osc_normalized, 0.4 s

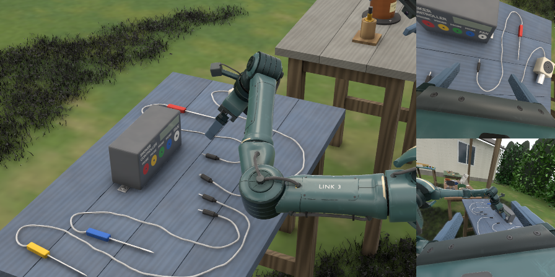R 405 -115 350, 9 99 -7, 91 -6 42, 110. L 601 230 122, 55 6 -83, 29 -95 12, 110. Base. Camera -410 1193 991, 62 -56 -55, -68 -74 -1

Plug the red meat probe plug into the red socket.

[0.000, 0.000, 0.000, 0.000, 0.000, 0.000, -1.00, 0.049, 0.039, -0.048, 0.165, -0.004, 0.092, -1.00, 0.000, 0.000, 0.000]
